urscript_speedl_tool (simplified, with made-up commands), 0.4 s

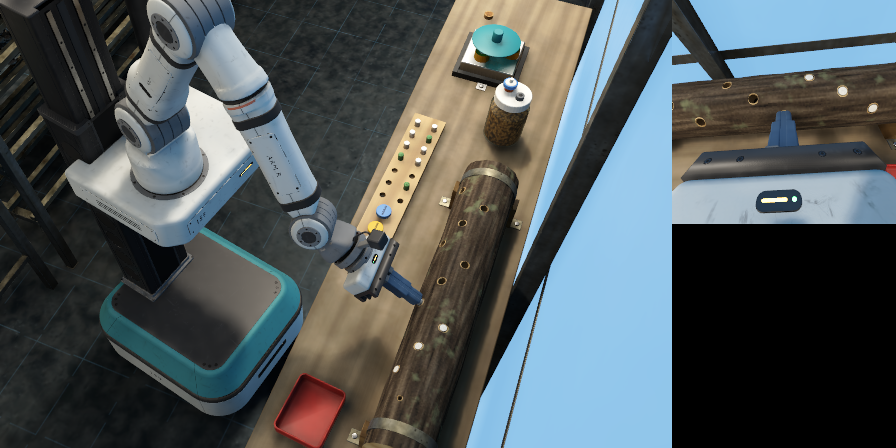R 139 1038 551, 77 56 -31, -37 0 -93, 0. Base. Camera 1161, 0 83 56, 100 0 0

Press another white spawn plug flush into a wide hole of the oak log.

speedl(in_tool([0.000, 0.001, 0.026, 0.00, 0.00, 0.00]), a=5)
rq_move(255)
set_base([0.000, 0.000, 0.000])
